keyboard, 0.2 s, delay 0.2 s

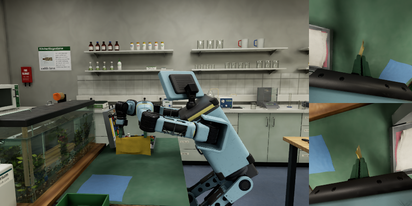R -243 392 1358, -7 100 -1, 5 2 100, 2. L -67 391 1349, -1 100 1, -6 1 -100, 2. Base. Camera 579, 0 12 99, 100 1 0

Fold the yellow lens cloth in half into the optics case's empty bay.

R> z3 L> z3 B 1 -32 0.1
